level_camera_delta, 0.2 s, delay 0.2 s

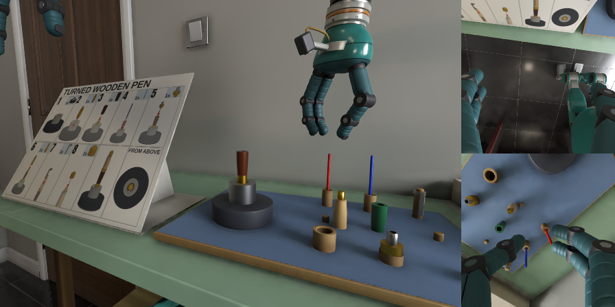R 163 1 366, -7 100 7, -41 -9 91, 32, tips 0 -24 145, 12 24 147, -12 24 146. L -267 -117 293, 0 100 0, 93 0 -37, 126, tips 0 75 145, 12 -74 147, -12 -74 147. Head 22 7. Camera 940, 0 12 99, 100 0 0

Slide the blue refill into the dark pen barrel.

R579513510498488502501t500500500i500501499m500501500 L500500500
